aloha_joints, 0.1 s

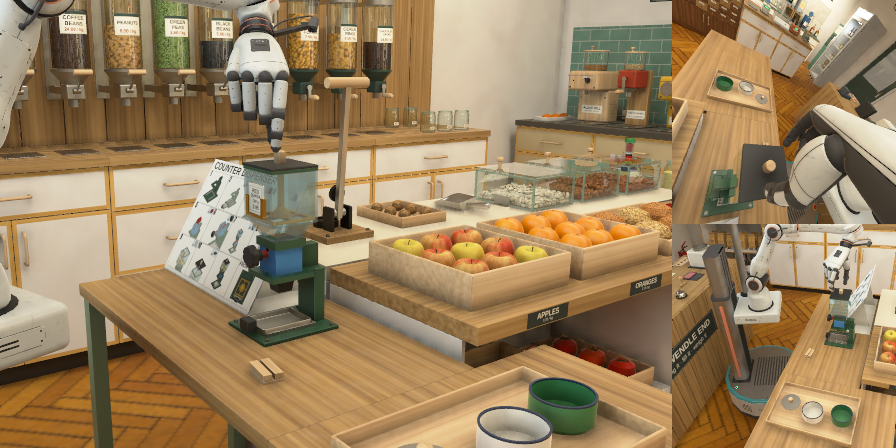R joints 13 20 74 -80 131 74, 544 -237 374, 3 -2 -100, -72 -69 -1, 51, tips 22 17 177, 21 115 178, 9 62 103, -14 57 91, -31 56 81. Torso joints 469. Base. Camera -452 -1097 515, 79 57 -23, 59 -81 1
[0.221, 0.349, 1.298, -1.389, 2.289, 1.285, 0.37, 0.022, 0.017, 0.177, 0.021, 0.115, 0.178, 0.009, 0.062, 0.103, -0.014, 0.057, 0.091, -0.031, 0.056, 0.081, 0.469, 0.000, 0.000, 0.000]

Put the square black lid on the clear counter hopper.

[0.217, 0.288, 1.324, -1.434, 2.350, 1.226, 0.40, 0.021, 0.015, 0.177, 0.021, 0.118, 0.178, 0.008, 0.062, 0.105, -0.014, 0.057, 0.094, -0.030, 0.056, 0.082, 0.469, 0.000, 0.000, 0.000]
